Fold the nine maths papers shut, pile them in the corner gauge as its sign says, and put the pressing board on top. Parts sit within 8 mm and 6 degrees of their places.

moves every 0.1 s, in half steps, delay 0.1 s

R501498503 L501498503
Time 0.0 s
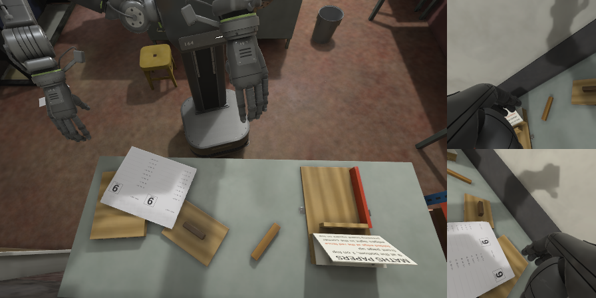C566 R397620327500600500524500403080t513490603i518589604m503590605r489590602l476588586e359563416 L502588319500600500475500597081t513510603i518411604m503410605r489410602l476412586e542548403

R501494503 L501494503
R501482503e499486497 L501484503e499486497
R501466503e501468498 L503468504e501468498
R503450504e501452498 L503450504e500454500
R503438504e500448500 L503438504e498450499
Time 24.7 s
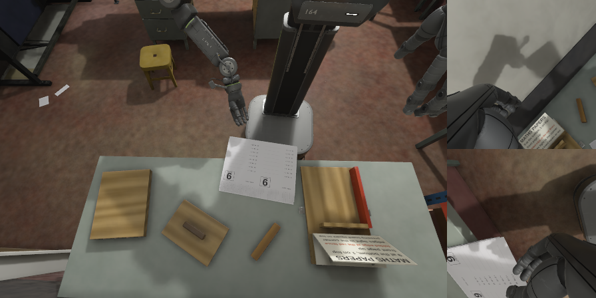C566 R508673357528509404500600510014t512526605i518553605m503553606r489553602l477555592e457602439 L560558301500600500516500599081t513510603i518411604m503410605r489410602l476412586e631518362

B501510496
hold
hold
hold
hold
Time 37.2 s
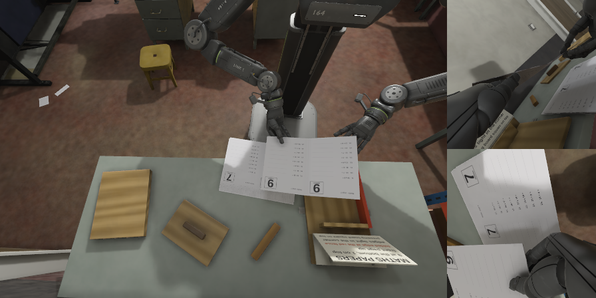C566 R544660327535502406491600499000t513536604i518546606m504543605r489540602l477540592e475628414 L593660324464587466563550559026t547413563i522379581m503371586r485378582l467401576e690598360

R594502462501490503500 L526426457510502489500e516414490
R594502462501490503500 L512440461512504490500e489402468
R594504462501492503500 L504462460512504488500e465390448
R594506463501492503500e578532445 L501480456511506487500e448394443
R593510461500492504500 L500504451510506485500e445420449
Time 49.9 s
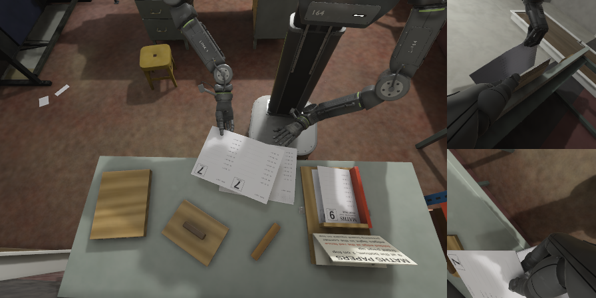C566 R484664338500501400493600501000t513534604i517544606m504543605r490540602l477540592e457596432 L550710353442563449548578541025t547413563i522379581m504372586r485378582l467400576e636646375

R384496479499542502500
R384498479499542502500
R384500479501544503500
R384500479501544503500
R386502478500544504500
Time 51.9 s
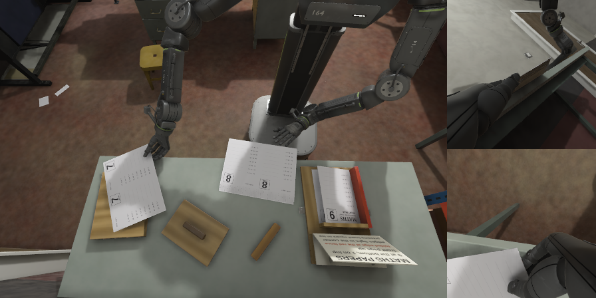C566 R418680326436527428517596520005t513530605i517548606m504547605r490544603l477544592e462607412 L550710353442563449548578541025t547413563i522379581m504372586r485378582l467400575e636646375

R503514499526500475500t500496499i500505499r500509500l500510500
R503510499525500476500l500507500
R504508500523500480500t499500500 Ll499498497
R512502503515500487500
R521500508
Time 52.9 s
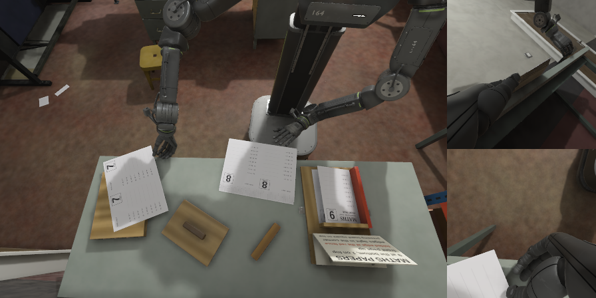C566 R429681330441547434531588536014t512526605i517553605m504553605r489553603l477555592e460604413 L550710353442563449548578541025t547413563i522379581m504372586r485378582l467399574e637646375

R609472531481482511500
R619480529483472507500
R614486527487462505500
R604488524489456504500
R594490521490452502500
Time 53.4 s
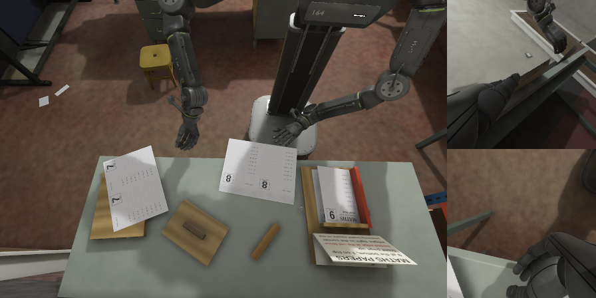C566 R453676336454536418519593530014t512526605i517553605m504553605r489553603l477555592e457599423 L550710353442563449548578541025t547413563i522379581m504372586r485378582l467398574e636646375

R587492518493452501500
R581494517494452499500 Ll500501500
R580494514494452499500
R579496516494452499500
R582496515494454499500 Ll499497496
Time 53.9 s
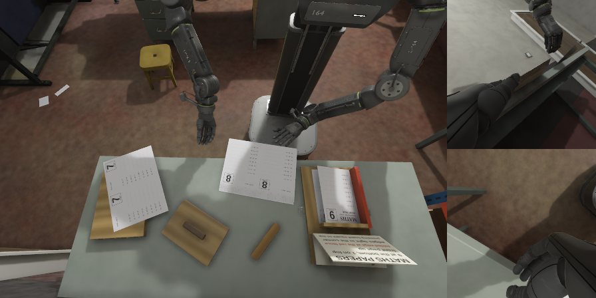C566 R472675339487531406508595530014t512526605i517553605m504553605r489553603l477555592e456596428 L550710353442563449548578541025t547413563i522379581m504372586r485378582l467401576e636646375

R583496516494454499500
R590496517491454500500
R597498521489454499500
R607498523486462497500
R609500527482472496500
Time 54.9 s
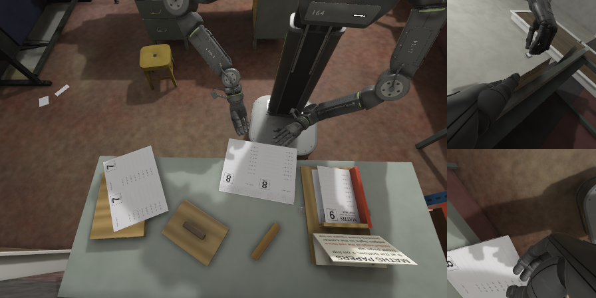C566 R508678350526511404501599511014t512526605i517553605m504553605r489553603l477555592e459605433 L550710353442563449548578541025t547413563i522379581m504372586r485378582l467399574e636646375

hold
hold
hold
hold
R500500500 L499498493
L498500486
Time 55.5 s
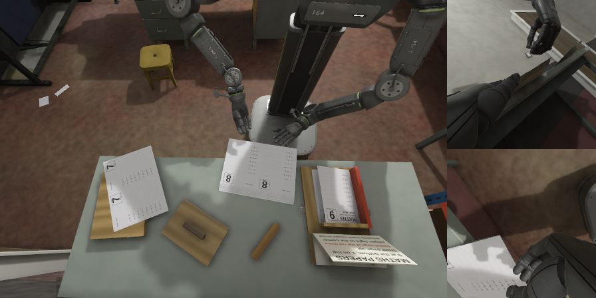C566 R508679351525509404501600510014t512526605i517553605m504553605r489553603l477555592e460606434 L550710352442563449548578541025t547413563i522379581m504372586r485378582l467398574e636646375

R501500498 L497500483
L499498488e491494491
L501494494
R503498499 L502490496l500501500
R501498498 L501488498
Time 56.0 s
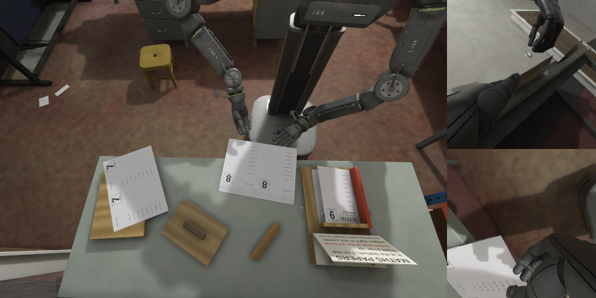C566 R508679350526509404501600510014t512526605i517553605m504553605r489553603l477555592e460606434 L549710350442563449548578541025t547413563i522379581m504372586r485378582l467399574e635645373

L503484499
L502478501l499497496
L501470498
R501498498 L499462497
L500456496
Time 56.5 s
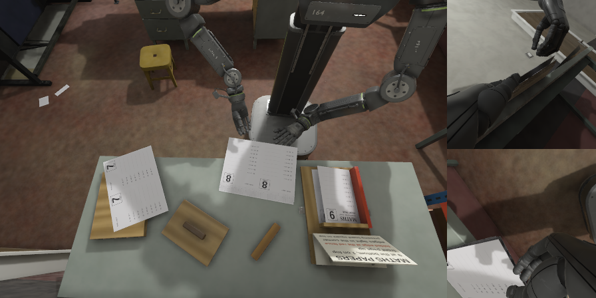C566 R508679350526509404501600510014t512526605i517553605m504553605r489553603l477555592e460606433 L549705349442563449548577542025t547413563i522379581m504372586r485378582l467399575e639643371

R501498489 L501460494
R499498479 L501468494
R494498462 L501480498
R491498454 L501488498
R492498456
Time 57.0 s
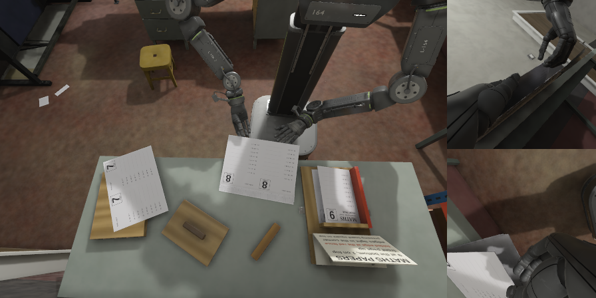C566 R507679344525509404501600510014t512526605i517553605m504553605r489553603l477555592e460608430 L549698348442563449548577541025t547413563i522379581m504372586r485378582l467399574e643642368

R495498469
hold
hold
hold
Rt500504500i500498500m500498500r500496500l500497500
Rt500506500i500496500m500495500r500494500l500494500
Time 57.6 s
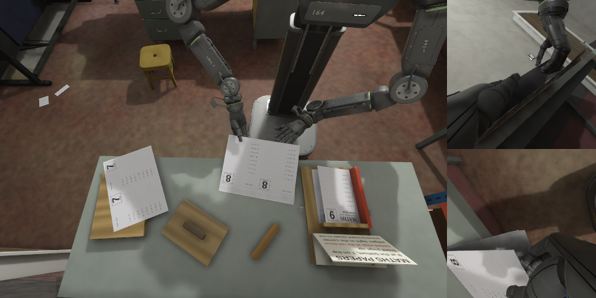C566 R506679340526509404501600510014t512526605i517553605m504553605r489553603l477555592e461609428 L549698348442563449548578541025t547413563i522379581m504372586r485378582l467398574e643642368

Rt500506500r500494500
Rt500506500i500496500m500495500r500494499l500494500 Ll500501500
Rt500505500i500496500m500495500r500494499l500494500
Rt500505500i500496500m500495500
R502496501i500495500m500496500 Ll500497496
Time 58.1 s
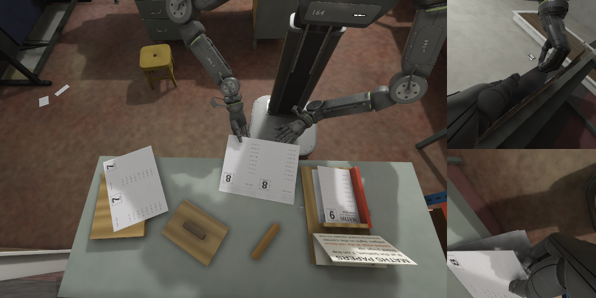C566 R506679340526509404501600510000t512534605i517547605m504545605r489544602l477546592e461609428 L549698348442563449548578541025t547413563i522379581m504372586r485378582l467401576e643642368

Rt500501499i500495500m500500499
R502492501t501507498i500499499m500499499r500497500l500497500
R502484501495500502500t501512496i500498498m500498499 L502502501
R501474503490500502500t502517494i500496497m500496498r500499499 L502506501
R502456505487500505500t501514494i499494497r501497499 L507506495l499498497
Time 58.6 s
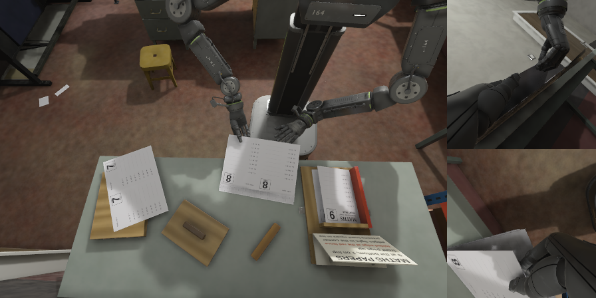C566 R506677340525508404501600508000t513536605i518546605m503544605r489542603l477542592e460608429 L549699348442563449548578541025t547413563i522379581m504372586r485378582l467399575e642642369

R505444509486500506500t501513495i499492497r501498499 L511504486e501494489
R506442510488498507500 L519498474503500499500e510486480
R505452512489498508500 L525494463504498495500
R504464506 L531490451510498489500
R503478504 L536486444511496486500
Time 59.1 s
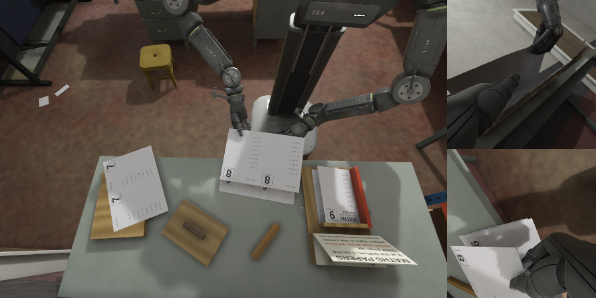C566 R507666341526501403496600499000t513536605i517546605m503544605r490541602l477541592e458603432 L552699343443565450549576543025t547413563i522379581m504372586r485378582l467399574e645639365

L527486458510498489500
L516492477
R501496503 L505496494
hold
hold
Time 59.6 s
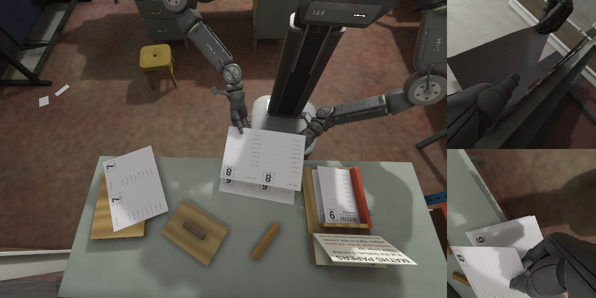C566 R507664341526500403495600499000t513536605i517546605m503544605r490541602l477541592e458602432 L556697336448571453553571547025t547413563i522379581m504372586r485378582l467399574e649636362

R518496495499500502500 L520474496504498495500
R535492488499498502500t500512495 L539450488508498493500e553462477
R557488479501496503500 L562428479510498489500e579442470
R572486471501494503500 L578422473511498487500l500501500e589430472
R586484466501494503500 L592418471511498487500e599420479
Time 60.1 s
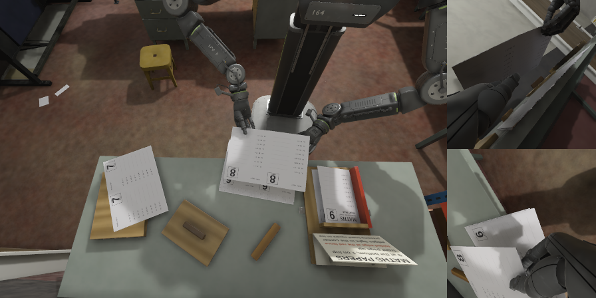C566 R513663339527500404494600499000t513536605i517546605m503544605r490541602l477541592e460607428 L563689334452576456555566551025t547413563i522379581m504372586r485378582l467398574e661627358

R591484464500494504500 L600416469510498489500e602410487
R595486464500494504500 L602416465512500490500l499497496
R596488462500492504500 L600414464512500490500
R596492462501492503500 L591410460512500488500
R596494462501492503500 L579406456511500487500
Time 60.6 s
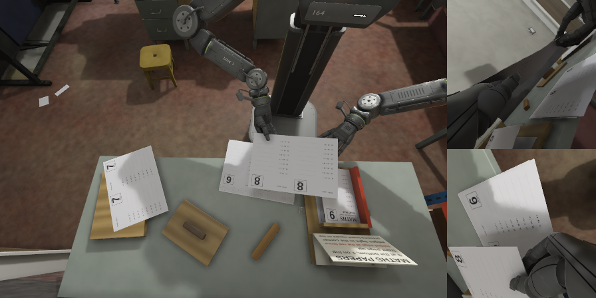C566 R533661331532501405491600499000t513536604i517546605m503544605r490541602l477541592e468620415 L585671326459583462560556557025t547413563i522379581m504372586r485378582l467399575e683606357

R595498464501492503500 L559408456511500487500
R595500464500492504500 L543414457511500487500l500498497
R595500464500492504500 L526426459512502490500
R595502464500492504500 L517442461512504490500e493408474
R594504466501492503500 L508460461512504488500e470398456
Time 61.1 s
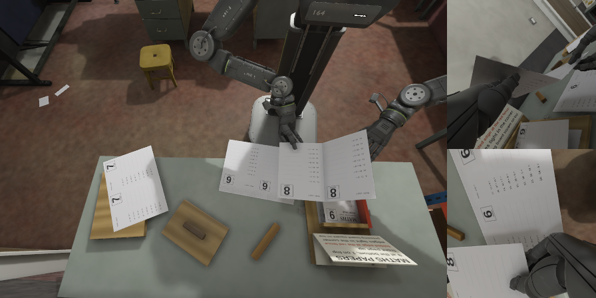C566 R554661322537503407489599498000t513536604i517547605m503544605r490541602l477541592e482630401 L596653317467589470565545561025t547413563i522379581m504372586r485378582l467399574e690587357

R593506465501492503500 L504480460511506487500
R593510465503492504500t499511496 L500504458510506485500e448424452
R589514463503494504500 L498526459509506486500e442456454
R575526465505496504500 L501546462511508486500e447480458
R557536470505498504500e560508465 L501560467511508487500
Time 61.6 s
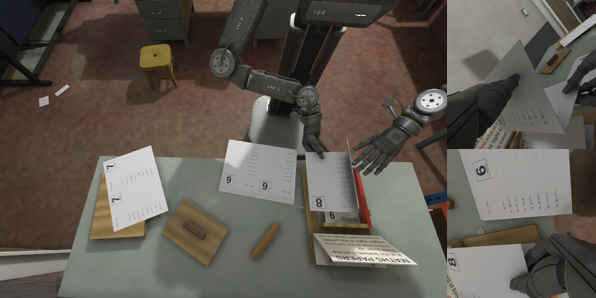C566 R575663314542505409486599499000t513536605i517547605m503544605r490541602l477541592e499635389 L597653308474594479572533561025t547413563i522379581m504372586r485378582l467399574e680573348

R536542480 L495568478509508486500
R519546489505500503500 L486570489509508486500
R507542490507500504500 L482550500511506486500
R505544489509500504500 L482530509512504484500
R503538490513500506500 L489518513510504485500
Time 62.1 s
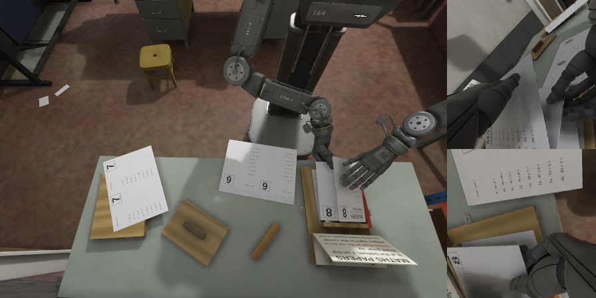C566 R581673309542510410483599503000t513536605i517546605m503544605r490541602l477541592e507636385 L595667304483598488578521559025t547413563i522379581m504372586r485378582l467398574e669575341

R504528493514500507500t499509497i500494498m500497499 L494512508508504488500
R504516493516500508500t500503499i500498499m500499500r500499500 L497510505l500501500
R505508494521500508500t500499500i500501500m500501500r500501500l500501500
R505506494525502503500t500499500i500502500m500502500r500501500l500502500 L502506501
R505506494530504497500t500498500i500502500m500502500r500502500l500503500 L502504501l499497496
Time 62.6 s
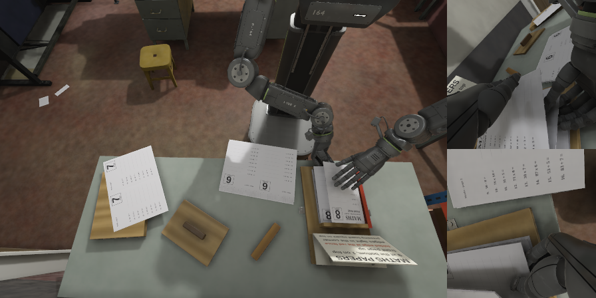C566 R582678308542523412478597515000t512535605i517547605m503545605r490542602l477542592e510634381 L594669306489599493580513558025t547413563i522379581m504372586r485378582l467401576e663572338

R507506499532506493500t500498500i500503500m500503500r500502500l500503500 L501504503
R510504503530506493500t500493500i500506500m500506500r500507500l500507500 L500502504
R522502515524504496500t500492500i500506500m500506500r500510500l500510500 L498502504499498497500
R532500529517502502500i500504500m500505500r500508500 L499504502
R540498546i500499500m500504500l500506500 L498506499
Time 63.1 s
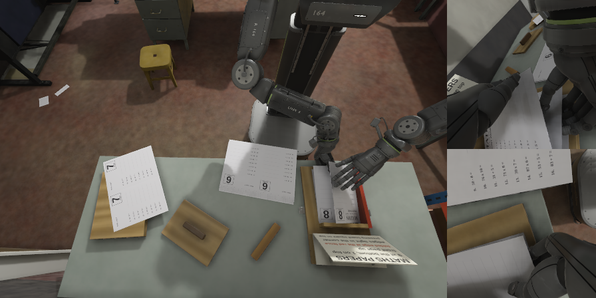C566 R585680308540540417483592535012t512528605i517554605m503550605r490550602l477551592e514632377 L595670306490599493580512558025t547413563i522379581m504372586r485378582l467399575e663572338

R536498558i500498500m500503501r500502500 L498512499l500498497
R519496561496500498500 L499540497
R499494557492500494500m500500501 L500570496501500498500
R485492544488500492500m500499500 L501588494505500494500
R478490532489500495500 L501586494508500488500
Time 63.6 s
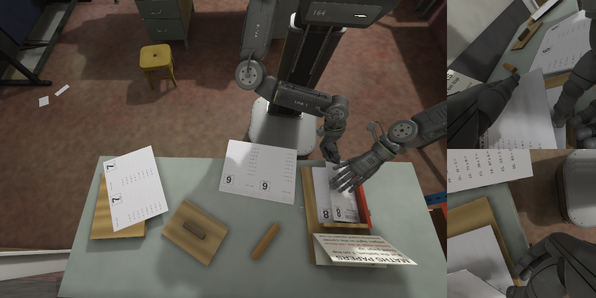C566 R590680320540539417483592535015t512526605i517553605m503554606r490553602l477555592e512636382 L595679305491599494580511559025t547413563i522379581m504372586r485378582l467399574e660581337

R472490522491500496500 L507566495
R465490516493500496500 L513542495
R461492512493500496500 L515520492
R456492508e460498523 L511508483
R451492500496500498500 L506502474m499501501e490508497
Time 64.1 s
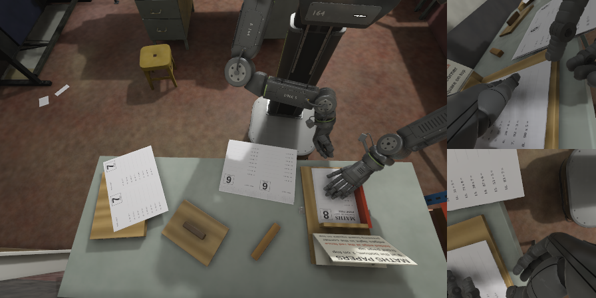C566 R583678324541532415486595529015t512525605i517553605m503553606r490553602l477555592e504636386 L597691303495600497581505559026t547413563i522379581m505371585r485378582l467399574e658588337

R449494495 L501500470
R462496495498500499500 L501500476m498501502
Lm498500501
Lm498501502
R499498502 Ll500501500
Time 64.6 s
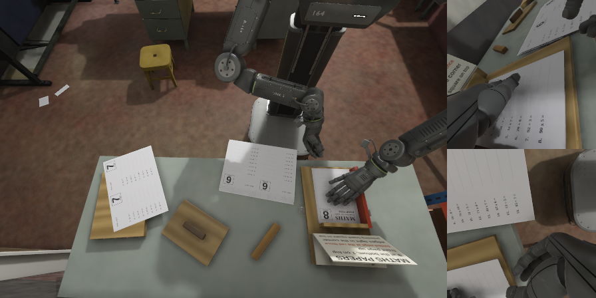C566 R575677323541531414487595528015t512525605i517553605m503553606r490553602l477555592e498635389 L597691298495600497581506559026t547413563i522379581m504370584r485378582l467398574e657589337

R499498502 Lm499503503
R495498502500502500500 L499498502
R470498503500508500500 L498490504495498506500l499497496
R437496505503516499500 L495478506489494514500
R407494508504522500500 L482456514484488519500
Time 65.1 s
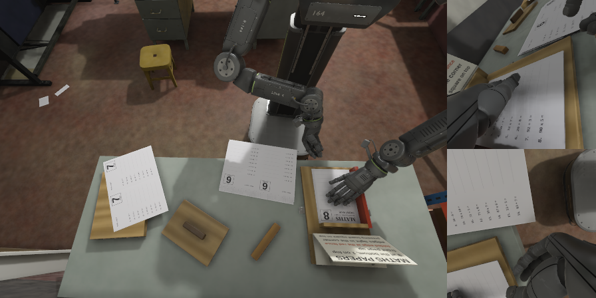C566 R572677323539531413487595529015t512525605i517553605m503553606r490553602l477555592e495634390 L597690298493600495580508559025t547413563i522379581m503372586r485378582l467400576e659590338

R388494510504528500500 L469442523483484521500m500499499
R378494512504530500500 L454458531483486521500m501499499
R373496509504530500500 L447486536483492521500
R376496508505530498500 L439510539483498521500e498564513
R376496508505532498500 L433520541482500523500e498586521
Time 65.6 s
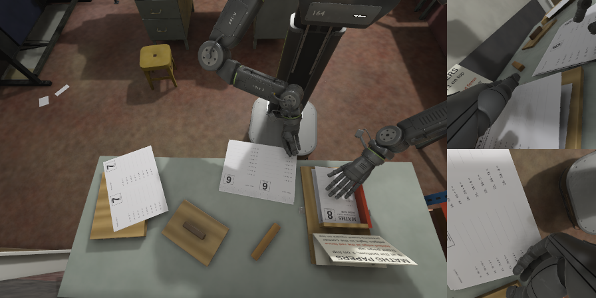C566 R547676325520534408494594534015t512525605i517553605m503553606r490553602l477555592e481628399 L589683303479596481572528564025t547413563i522379581m504371586r485378582l467399574e662592339

R376496508505532498500 L430524544480500523500e490592524
R376496508504530500500 L430524544480498523500e480588523
R376496508506530501500 L430524544480498523500
R376498508506530501500 L430524544480500523500
R376498508506532501500 L429524545480500523500
